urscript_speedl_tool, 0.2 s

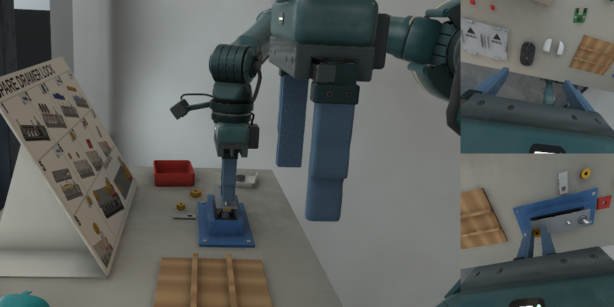R 10 283 849, 0 100 -1, -8 1 100, 15. L 58 107 371, 0 100 0, -7 0 100, 110. Base. Camera 360, 1 25 97, 100 -5 0

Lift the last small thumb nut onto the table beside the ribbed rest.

speedl(in_tool([0.000, 0.000, -0.026, 0.00, 0.00, 0.00]), a=5) # right
rq_move(255) # right
speedl(in_tool([0.000, 0.000, 0.000, 0.00, 0.00, 0.00]), a=5) # left
rq_move(0) # left
set_base([0.000, 0.000, 0.00])
